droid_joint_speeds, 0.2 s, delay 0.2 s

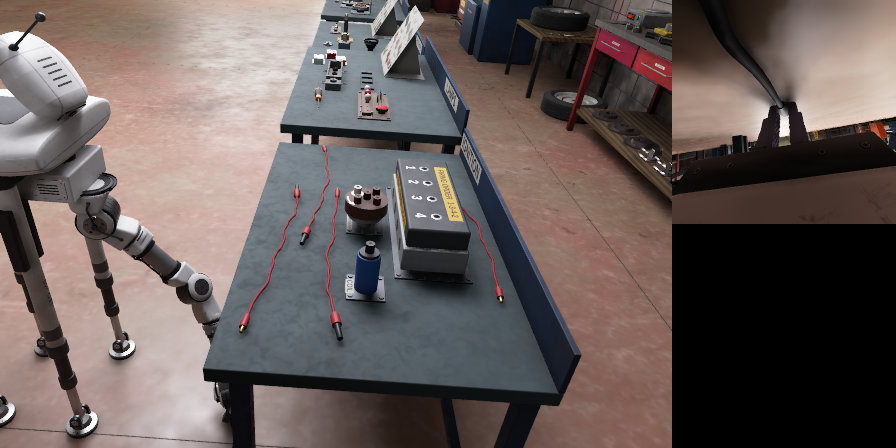R joints -14 45 126 47 -56 -86 10, 574 24 15, -19 72 -67, -96 -26 0, 13. Torso joints 243. Base. Camera 915 -1201 1502, 0 85 -53, 100 4 6

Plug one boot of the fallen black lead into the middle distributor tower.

[-0.42, 0.46, 0.13, 1.09, -0.08, -0.39, -0.35, 1.00, -0.005, 0.000, 0.000, 0.00]
